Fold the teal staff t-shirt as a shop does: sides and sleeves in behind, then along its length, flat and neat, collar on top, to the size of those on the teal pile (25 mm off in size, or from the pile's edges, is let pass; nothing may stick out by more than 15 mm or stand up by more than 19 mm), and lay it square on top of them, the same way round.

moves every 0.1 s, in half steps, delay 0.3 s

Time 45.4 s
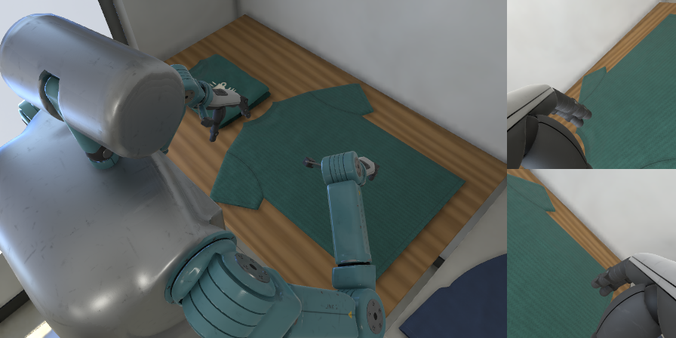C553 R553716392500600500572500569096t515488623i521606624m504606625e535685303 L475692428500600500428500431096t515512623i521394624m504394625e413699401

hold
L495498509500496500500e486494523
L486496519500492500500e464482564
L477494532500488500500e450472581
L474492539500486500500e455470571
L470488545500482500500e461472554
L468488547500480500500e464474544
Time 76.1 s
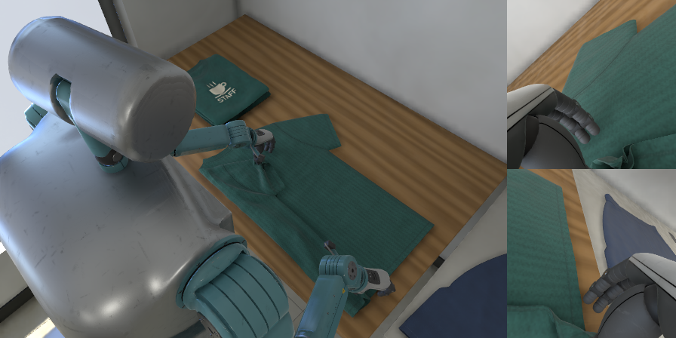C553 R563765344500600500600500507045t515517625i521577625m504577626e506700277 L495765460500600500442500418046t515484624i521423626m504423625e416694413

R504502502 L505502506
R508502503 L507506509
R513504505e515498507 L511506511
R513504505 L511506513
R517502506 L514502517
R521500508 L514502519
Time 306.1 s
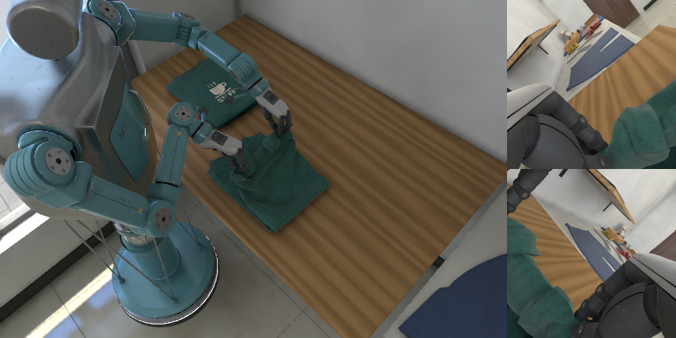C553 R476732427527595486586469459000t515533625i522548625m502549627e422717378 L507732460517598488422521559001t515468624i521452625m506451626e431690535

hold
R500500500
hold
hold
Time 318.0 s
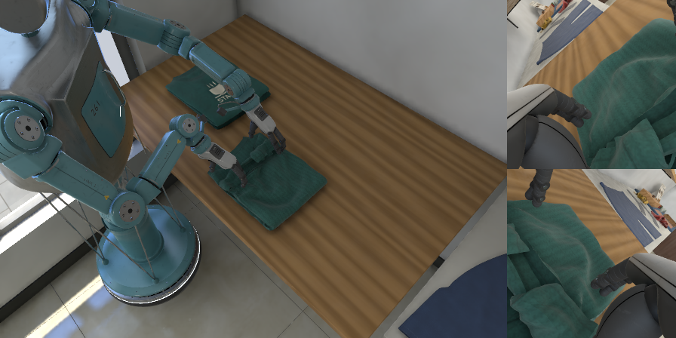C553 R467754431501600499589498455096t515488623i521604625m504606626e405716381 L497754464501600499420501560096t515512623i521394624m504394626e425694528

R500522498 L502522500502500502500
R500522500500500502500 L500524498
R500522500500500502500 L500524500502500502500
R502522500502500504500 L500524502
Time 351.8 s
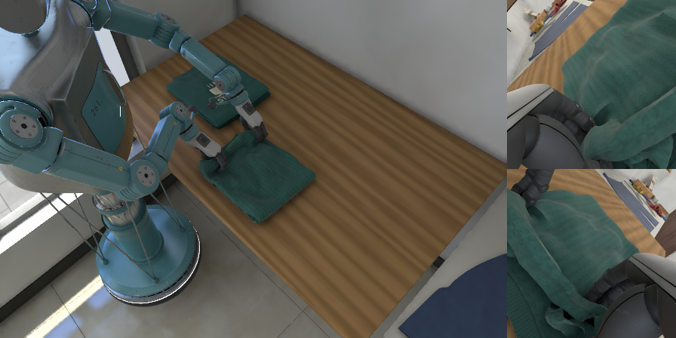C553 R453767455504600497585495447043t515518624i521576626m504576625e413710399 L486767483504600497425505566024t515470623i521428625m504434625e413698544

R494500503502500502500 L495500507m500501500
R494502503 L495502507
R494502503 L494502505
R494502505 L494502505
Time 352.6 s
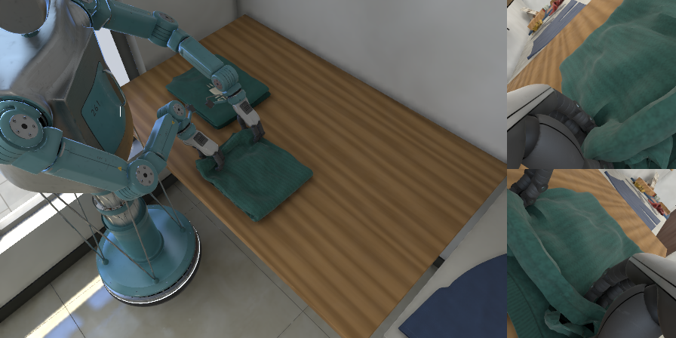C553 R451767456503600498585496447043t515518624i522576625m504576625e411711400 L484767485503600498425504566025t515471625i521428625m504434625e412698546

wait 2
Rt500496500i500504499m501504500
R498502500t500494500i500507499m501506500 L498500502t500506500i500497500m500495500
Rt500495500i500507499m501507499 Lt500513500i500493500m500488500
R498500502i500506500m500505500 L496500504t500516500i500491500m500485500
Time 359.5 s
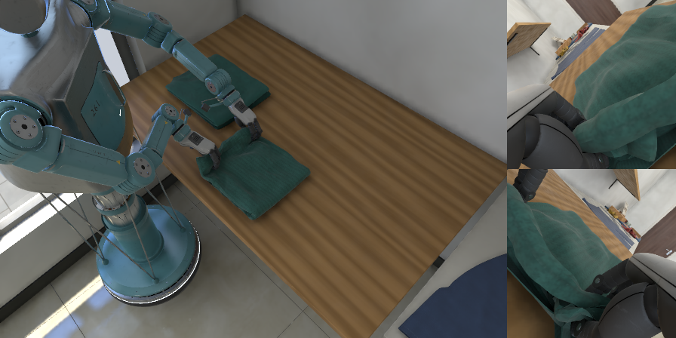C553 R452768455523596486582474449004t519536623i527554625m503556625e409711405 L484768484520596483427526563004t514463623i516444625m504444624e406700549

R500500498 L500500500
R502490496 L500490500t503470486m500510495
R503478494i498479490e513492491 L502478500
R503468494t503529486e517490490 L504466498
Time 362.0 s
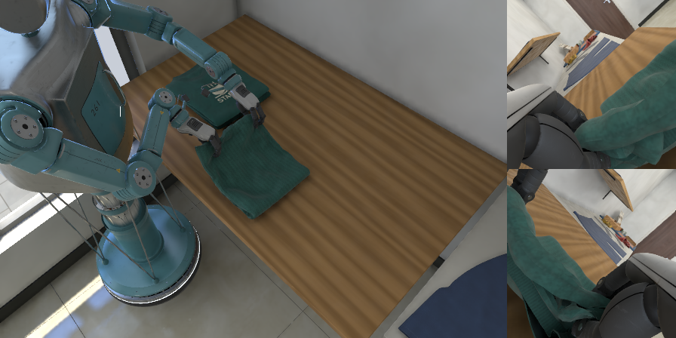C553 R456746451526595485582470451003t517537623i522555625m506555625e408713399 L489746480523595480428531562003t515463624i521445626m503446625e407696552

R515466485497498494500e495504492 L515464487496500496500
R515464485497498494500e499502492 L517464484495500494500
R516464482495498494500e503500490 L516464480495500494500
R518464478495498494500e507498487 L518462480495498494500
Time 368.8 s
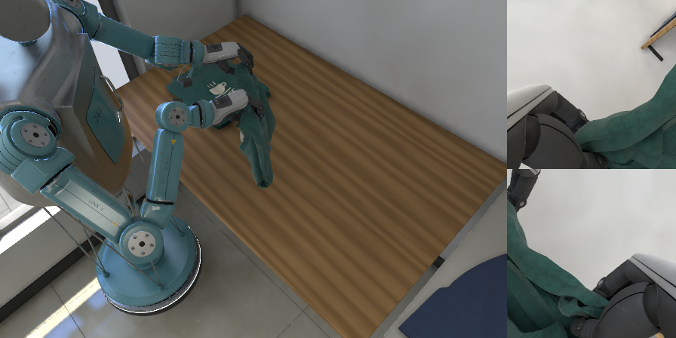C553 R492685431549584525574445538002t519538623i521556626m503554625e432699351 L485685474552584516420555475003t512463624i521446626m505444626e414700514

B508461567
B508459571
B509457575
B509455578
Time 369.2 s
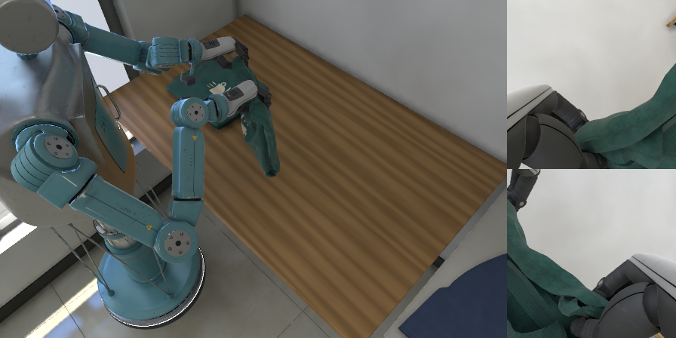C553 R496685440544584533567445550002t519538623i521556626m503554625e452699351 L481685481549584524425555462003t512463624i521446626m505444626e404700508

B510454580
R502500500 B510453581
B510452583
B510452584
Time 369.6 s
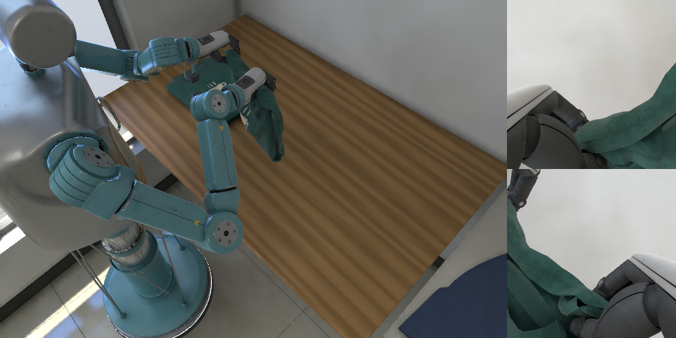C553 R499685453535584542553445564002t520538623i521556626m503553625e476699357 L475685489542584535436555446003t511463624i521446625m505444626e393700499

B510452584
B510452583
B510452582
Lt509468485 B510453581
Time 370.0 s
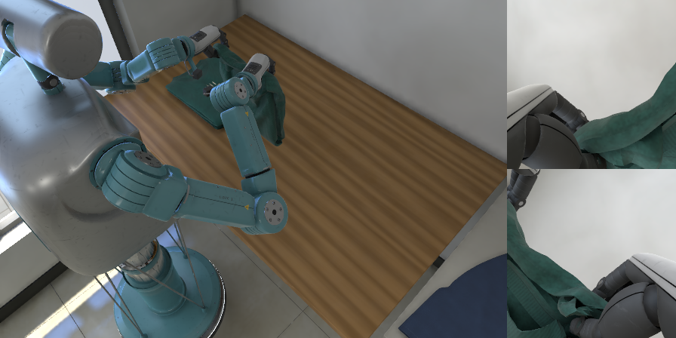C553 R498685470522584550533445577001t520538623i521556626m503553625e501699369 L464685498530584546454555430002t510463624i521447625m505444626e384700485

B510455579
B509456576
B508458573
B508460569
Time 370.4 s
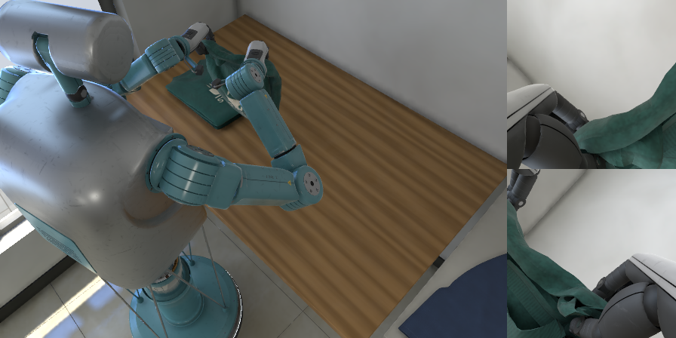C553 R494685482510584554516445582001t520538623i521556626m503553625e521699387 L456685502520584551470555422002t509463624i521447625m505444626e380700471

B507463565
B507465560
B506468555
B505472549
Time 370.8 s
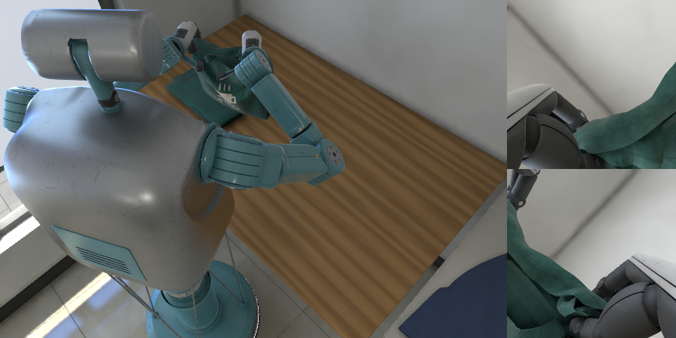C553 R487685494497584555496445583001t521538623i521556626m503553625e534699405 L445685504507584554490555417002t508463623i521448625m505444626e378700457

Rm501490495 B504475543
B504478537
B503482531
Rt499530486i498477489 B502486524
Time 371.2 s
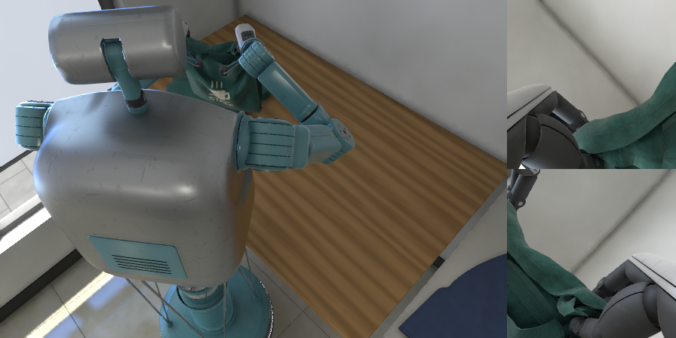C553 R482685499490584554485445582001t521538623i521556626m503552625e541699420 L439685505500584555500555416002t508463623i521448625m505444626e379700448

B501490517
Ri498476489 B501494510
Rm502490495
hold
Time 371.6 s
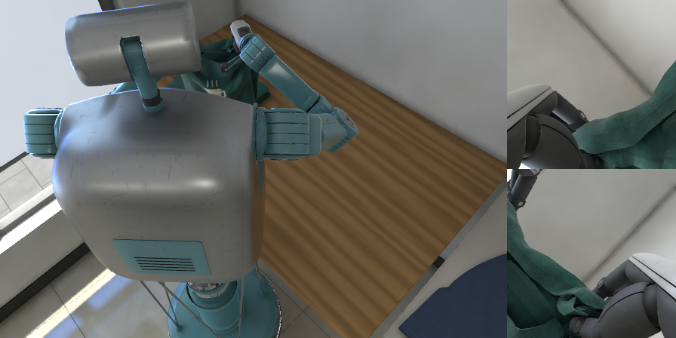C553 R479685503486584553479445581001t521538624i521556626m503552625e544699428 L435685504496584555507555417002t507463623i521449625m505444626e380700443

hold
hold
hold
hold
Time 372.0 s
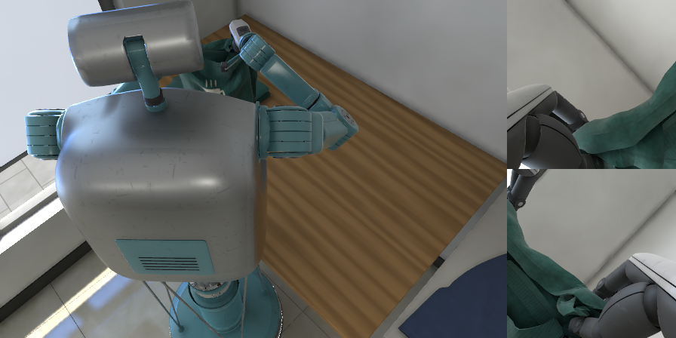C553 R478685503486584553478445581001t521538624i521556626m503552625e544699429 L435685504495584555507555417002t507463623i521449625m505444626e380700443

hold
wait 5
Le489488509
Le470462525
L500500500e456438538
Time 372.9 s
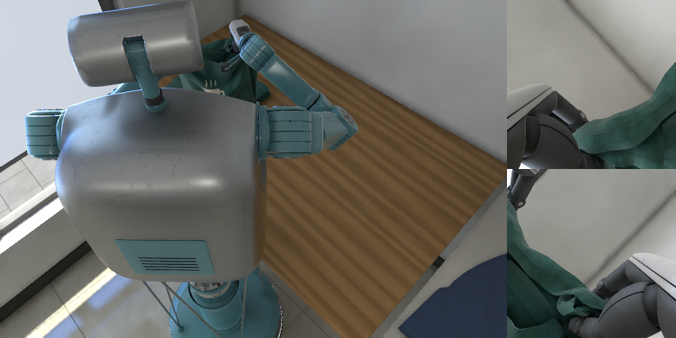C553 R478685503486584553478445581001t521538624i521556626m503552625e544699429 L435685504495584555507555417002t507463623i521449625m505444626e380700443

Le454426541
Le459422538
Le465420534
Le471418529
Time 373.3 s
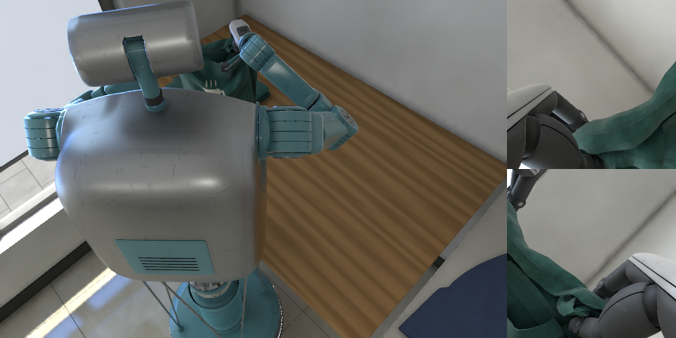C553 R478685503486584553478445581001t521538624i521556626m503552625e544699429 L435685504495583555507555417002t507463623i521449625m505444626e373690450

Le478412526
Le484414522
Le490414517
Le495412515
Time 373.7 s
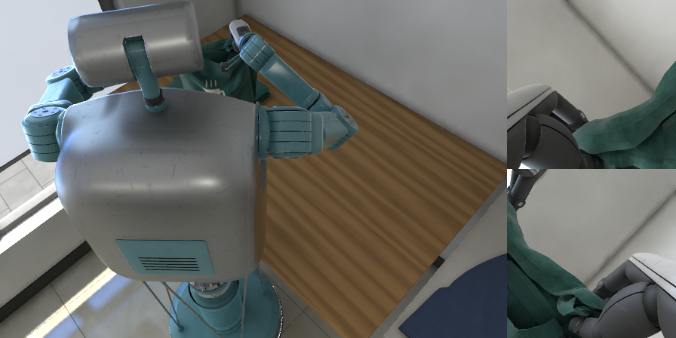C553 R478685503486583553478445581001t521538624i521556626m503552625e544699429 L435685504495583555507555417002t507463623i521449625m505444626e367672456

Le499412510
Le509410507
Le512408503
Le518406498
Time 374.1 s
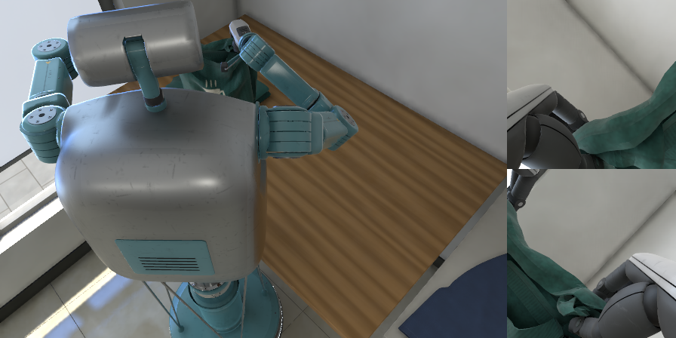C553 R478685503486584553478445581001t521538624i521556626m503552625e544699429 L435685504495583555507555417002t507463623i521449625m505444626e365655459

Le523406492
R502502502498498500500 L502498498498500500500e523424492
R507500507496494498500 L506498497496500498500e516458494
R511498515496490498500 L510498497494500499500
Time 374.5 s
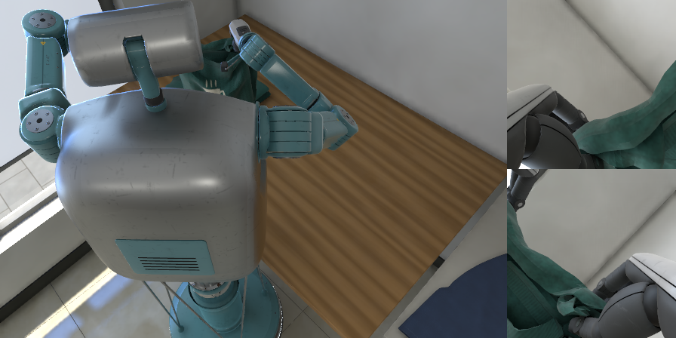C553 R478685503486583553478445581001t521538624i521556626m503552625e544699429 L435685504496583555507555417002t507463623i521449625m505444626e369636459

R514500517494490499500 L512500497492500499500
R514500517494488499500t498531485 L516500496492500499500
R516498519494488497500 L516500496492500497500
R516498519492486497500 L518498496492500497500
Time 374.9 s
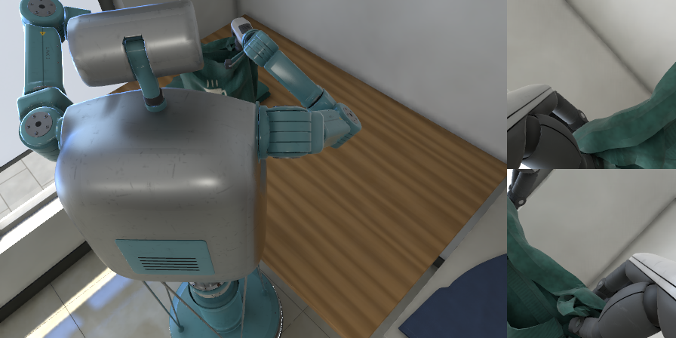C553 R480685505483586549473448581001t521538624i521556626m503552625e546697429 L437685504496586551508551414002t507463623i521449625m505444626e372630458

R516498519492486497500 L518498496492500497500
R516498521492486497500 L518498494492498497500
R516500523492486497500 L520498494489498495500
R518500522491486495500 L522498496489498495500m499514494
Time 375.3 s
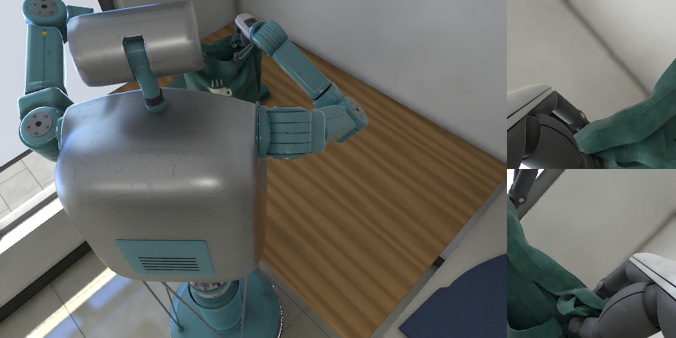C553 R483685509481588543465453581001t521538624i521556626m503552625e550692430 L440685503498588547509547412002t507463623i521449625m505444626e374630459

R518498520491484495500 L522500496489498495500
R516498519489484495500i498476489 L522500496490496497500
R516500519489486495500 L522500496487496495500t512467485
R516500521491486493500t498531485 L522500496487496495500i498519490
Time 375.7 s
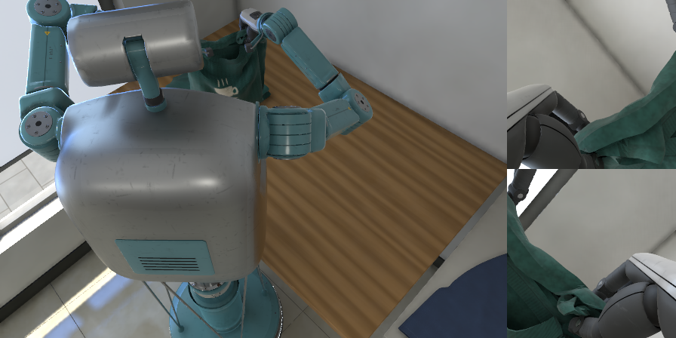C553 R487685513480592534453460579000t521538624i521555626m503551625e552687433 L445685502500592539512539409002t507463623i521449625m503444626e376631459

R514498521491486493500m501490495 L524498496487496495500e518498502
R514498519491486493500t498532485 L524498494489496495500e522498502
R516500517489486493500 L524498494489496493500i497519491e522500502
R516502517489486493500i498476489 L524502494487494493500e522502502
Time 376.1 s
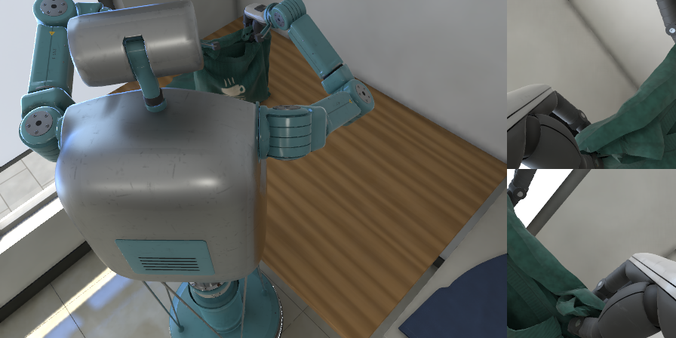C553 R490685517481594527445467577000t522537624i521555626m503551625e552682436 L449685501502595532516531406002t507463624i522450624m503444626e380631460

R514498517491486493500t498533484m502490494 L524500496487494493500
R513500515491486491500i498475488 L524500496487494493500m502514493
R511498515491488491500m503490495 L524498496489492493500t512465484i497519490
R511502513491488491500 L524502496489492493500
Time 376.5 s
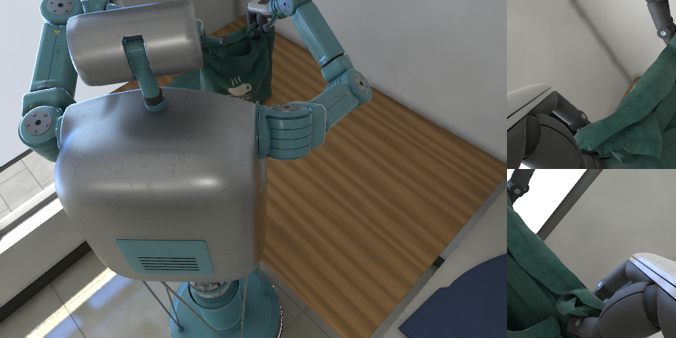C553 R493685520484597517435476572000t521537624i520555626m502550625e550678440 L455685499506597523521521405001t507464624i522451625m503445626e385632460

R511502511493490493500 L524502496489492493500
R511500511493490493500m500490494 L522502496489490493500
R511500511493490491500 L522500494489490493500
R511500509493490491500 L520500494489492493500
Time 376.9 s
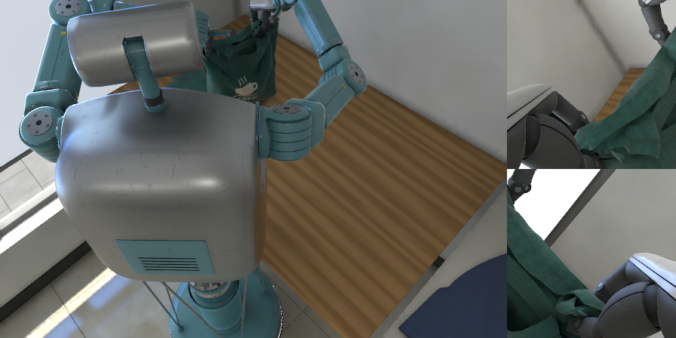C553 R496686523488599511428484567000t522537625i520554626m506550625e547673444 L460686498509598515528512405001t506464624i522451625m503445626e389633461

R509502507493492493500 L518500496489492493500
R509502507495492492500 L518502496491490495500
R509500507495492492500 L516502496493490495500
R509500505495494492500 L516502496493492495500
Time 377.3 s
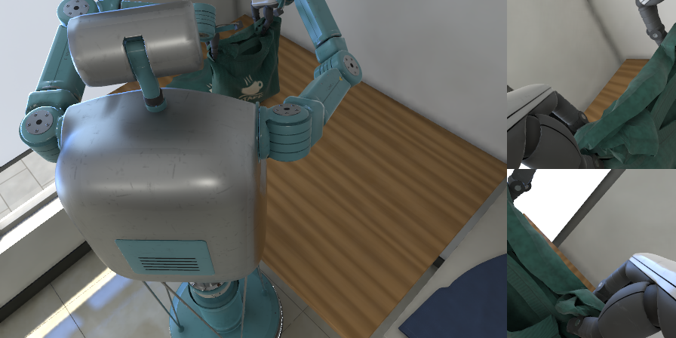C553 R498686524493600505423491564000t522537625i520554626m506550625e544669447 L464686497513599509533504406001t506464624i522451625m503445626e393634461

R507500505495494494500 L514500497493494493500
R504500504496496496500 L510500497493494495500
R502500502498498498500
L502500500
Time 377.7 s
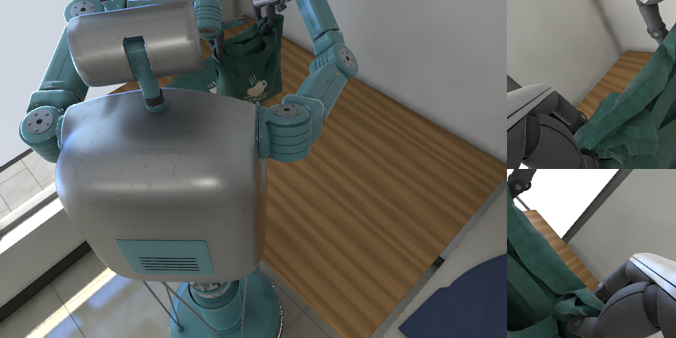C553 R500686525498600502420497560000t523537625i520554626m506550625e541666450 L467686496516599505539498408001t506464624i522451624m503445626e396636461

hold
hold
hold
hold
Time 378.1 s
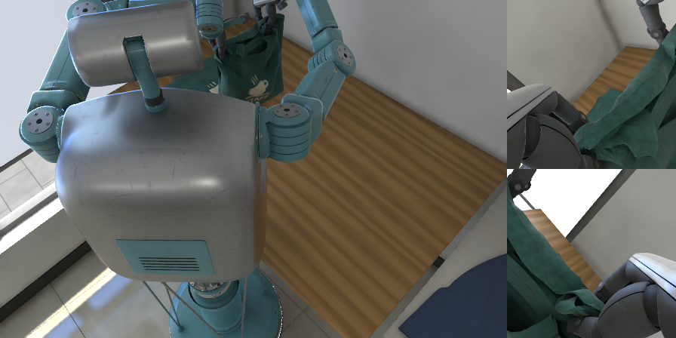C553 R500686525498600501419498559000t523537625i520554626m506550625e541665450 L468686496517598504541496409001t506464624i521451624m503445626e397636461

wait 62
R498506498 L498506498
R496512496 L496512496
R494516497 L493516495
R492516497 L491516495
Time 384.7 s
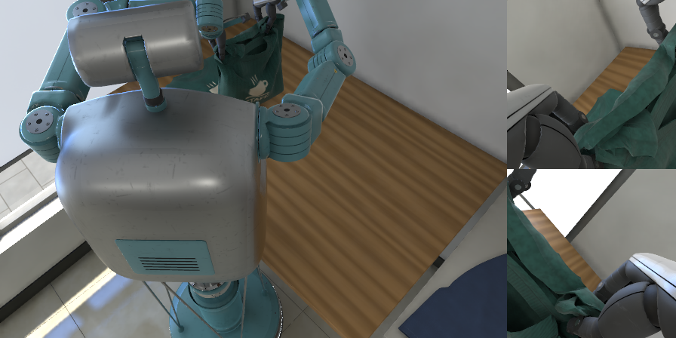C553 R500686525498600501419498559000t523537625i520554626m506550625e541665450 L468686496517598504541497409001t506464624i522451624m503445626e397636461

R492518497 L492516497
R492518497 L492518497500498502500e498500500
R492518499 L492518499
R492518499 L492516499498498502500
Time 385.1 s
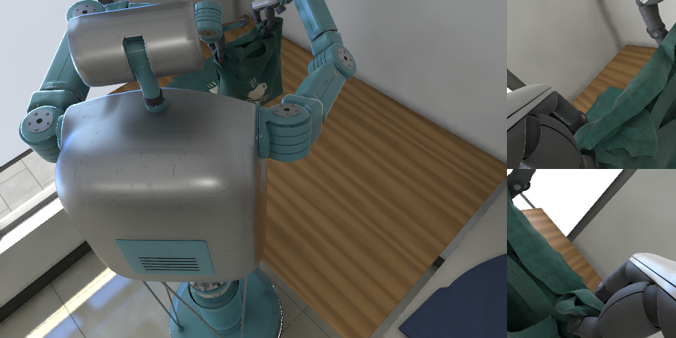C553 R498690524498600501419498559000t523537625i520554626m506550625e541668449 L466690495517598504541497409001t506464624i522451624m503445626e395638462

R492518501 L490516501
R492516505 L490516505498498500500
R491514509 L489516509498496502500
R485514513 L485514513498492502500
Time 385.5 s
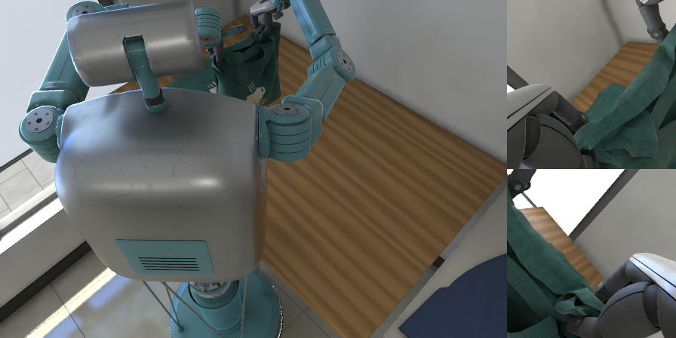C553 R496694524498600501419498559000t523537625i520554626m506550625e540670449 L465694495516599503542497409001t506464624i521451624m503445626e395639462

R482512518 L484514518498490502500
R478512522500502498500 L478514522496490500500
R478514524 L478514524496490502500
R476514524502502500500 L476514524498490502500
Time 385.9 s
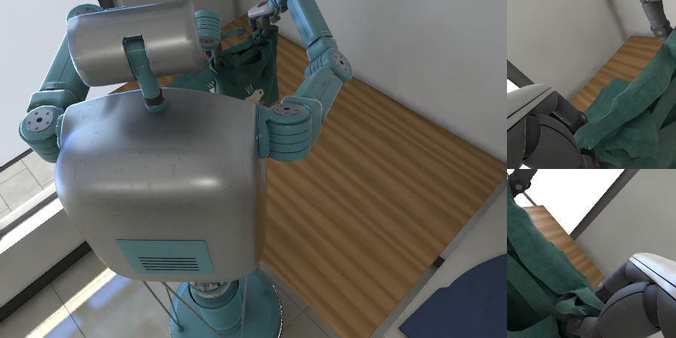C553 R494697526498600501419498559000t523537625i520554626m506550625e537670450 L462696497515599503545496411001t506464624i521452624m503445626e394641462

R478516524 L478514522498492502500
R478516524502504500500 L478516524498492502500
R478516524502504500500 L478518524498492504500
R478518524504504502500 L478518524500492504500
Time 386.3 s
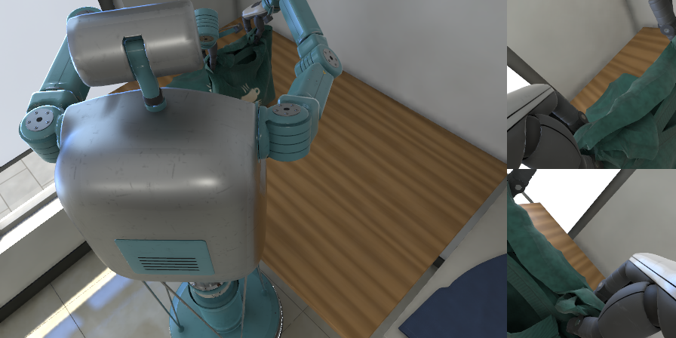C553 R490700531499600501420498560000t523537625i520554626m506550625e530669453 L458700502513599502551495414001t506464624i521452624m503445626e393643462

R478520522504504502500 L478518522500494504500
R478520522504506502500 L478518522500494502500
R480518522504506502500 L480518522500494502500
R480518520504506502500 L482518522500494502500
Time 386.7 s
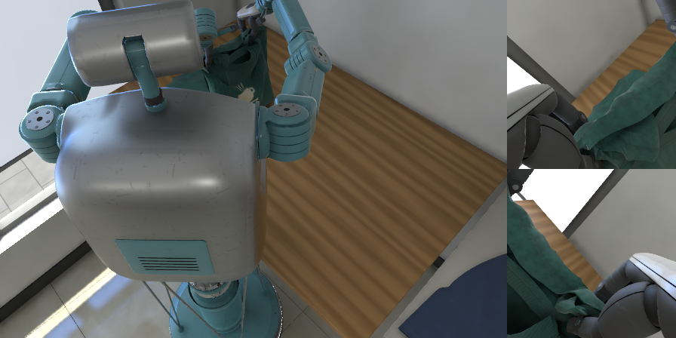C553 R485703536498600503422497562000t523537625i520554626m506550625e524668455 L453703507510599502556496417001t506464624i521452624m503445626e393645462

R484516518504506502500 L482518520500494504500
R484516518506506501500 L484516518
R484516518506506501500 L483516516502496502500e498502500
R485516515504506502500 L483516516502496502500
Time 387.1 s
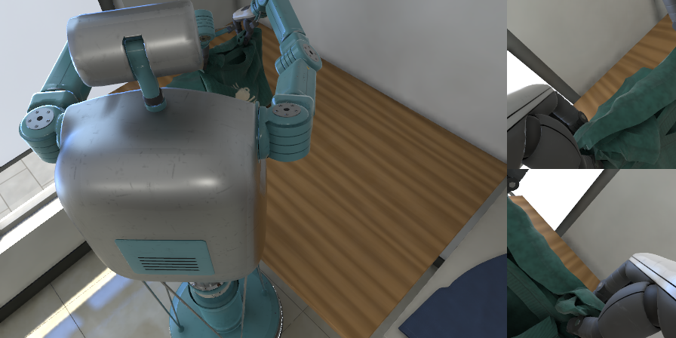C553 R481707541497600505425494565000t522537625i520554626m506550625e519667456 L449707511509600502559497420001t505464624i521452624m503445626e393647463

R487514513504504502500 L485514515
R487514513504504502500 L489514513502498502500
R489514513506506501500 L489514511502498502500
R489512511504506502500 L491512509500498502500
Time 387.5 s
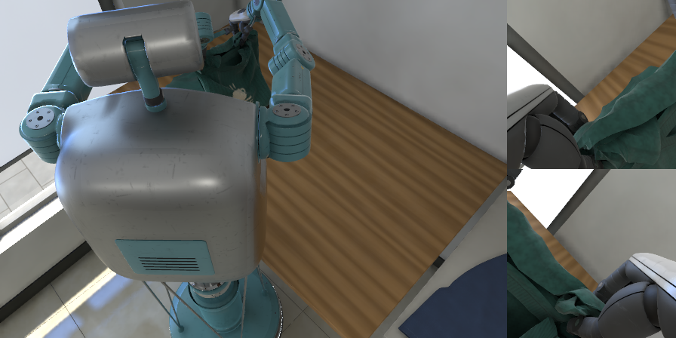C553 R478711544496600509427491568000t522537625i520554626m506550625e514667456 L445711515507600503562498421001t505464624i521452624m503445626e392648463

L495508507
R498502502 L498502502
R500500500502500500500
hold
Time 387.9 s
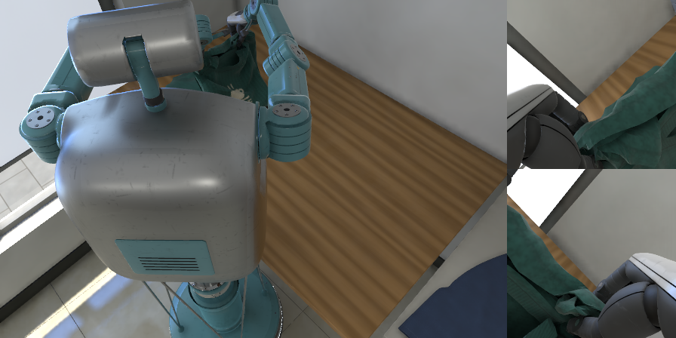C553 R475713547495599512430488570000t522537625i520554626m506550625e512667456 L443713517506600504563500422001t505464624i521452624m503445626e393650463

hold
L500500500
hold
hold
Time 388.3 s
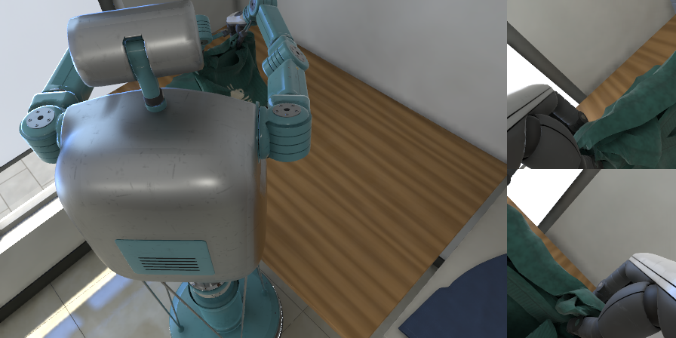C553 R475714547495599513430488570000t522537625i520554626m506550625e512668456 L443713517506600504563500422001t505464624i521452624m503445626e392650463

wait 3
R498502502 L496502502500504498500
R494504505500502502500 L494506505499508494500
R491508507 L491508509497510490500
R491508509502502502500 L491510509495512490500
R493508511502504502500 L491510509495514490500
R493510509502504502500 L491510509495514490500
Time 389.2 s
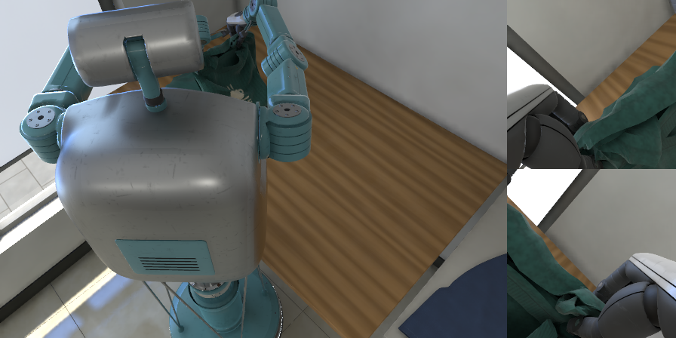C553 R475714547494599513431487571000t522537625i520554626m506550625e510667456 L443714518508600503560498420001t505464624i521452624m503445626e389651463

R493510507502502502500 L491508509495512490500
R494508505 L491506507495510492500
R496504502502502500500 L496504504497506494500
hold
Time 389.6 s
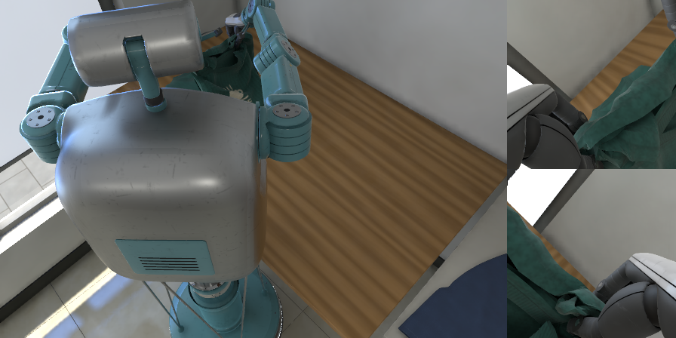C553 R473716549493599514432485572000t522537625i521554626m506550625e505664457 L441716520515599499552491415001t505464624i521452624m503445626e384652462

hold
L500498500
hold
hold
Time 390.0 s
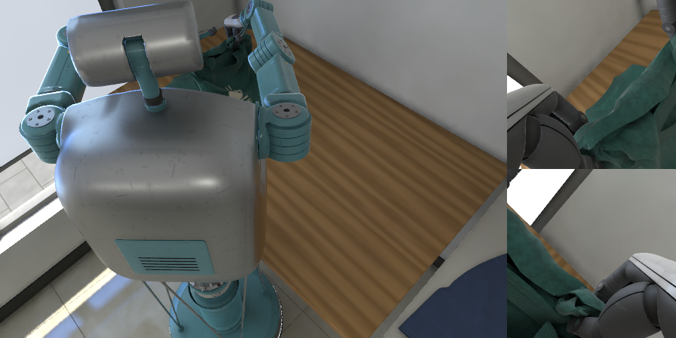C553 R472717550494599515433485573000t522537625i521554626m506550625e504663457 L440717520518598496548488413001t506464624i521452624m503445626e382653462

hold
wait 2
R500498500
R502498500 L502500498 B501501500
R506500497 L504500496 B502502500
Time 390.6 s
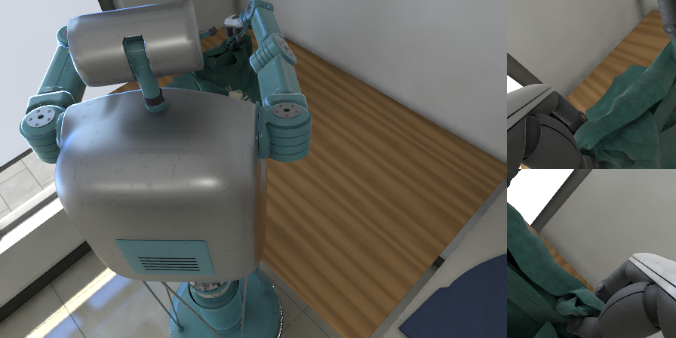C553 R472717550494599515433485573000t522537625i521554626m506550625e504664457 L440717520518598497548488413001t506464624i521452624m503445626e382653462

R508500495 L505500493 B503503500
R509500493 L507500491 B504504500
R509500491 L511500489 B505505500
R511500487 L511500487 B505506500
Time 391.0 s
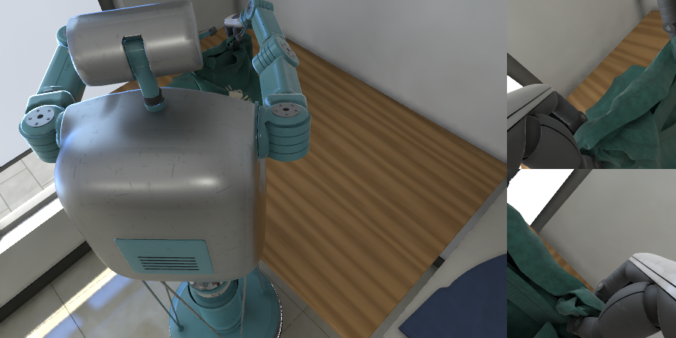C553 R472717550494599515433484573000t522537625i521554626m506550625e507667457 L440717521518598497548488413001t506464624i521452624m503445626e381653463

R513500487 L513500485 B506507500
R516500482 L514500483 B507507500
R516500482e541516490 L516500482 B508508500
R518502480e543516488 L518502482 B509509500
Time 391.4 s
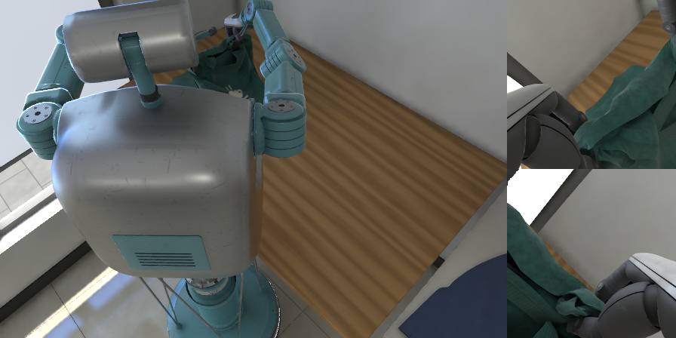C553 R472717550494599515433484573000t522537625i521554626m506550625e512673458 L440717520518598497548488413001t506464624i521452624m503445626e380653466

R518500480 L518500478 B510510500
R520500478 L520500478e512494501 B510510500
R522500478 L522500478e512492501 B510510500
R524500476 L524500476 B511511500
